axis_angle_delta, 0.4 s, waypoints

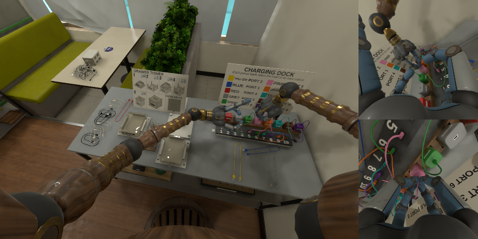R 690 -562 112, 15 -1 -99, 95 -28 15, 1, tips 0 -10 178, 11 2 179, -3 11 179, -15 -3 179. L 609 -374 209, -10 -100 0, -100 10 0, 40, tips 0 30 163, 146 0 158, 0 -30 163, -146 0 158. Base. Head 0 54. Camera 111 -5 885, 58 0 -81, 0 -100 0

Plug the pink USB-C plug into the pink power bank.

right position: -0.2 -0.1 -1.0; rotation: 0.42 -0.90 -0.10 3.2; gripper: 0.0; thumb: 0.0 0.9 -0.6; index: -1.5 -0.2 -1.0; middle: 0.3 -1.5 -0.9; ring: 1.7 0.3 -1.0
left position: 0.0 0.0 0.0; gripper: 4.1; thumb: 0.0 0.1 0.0; index: 0.0 0.0 0.0; middle: 0.0 -0.1 0.0; ring: 0.0 0.0 0.0
base: 0.0 0.0 0.0
head: 0.0 0.1
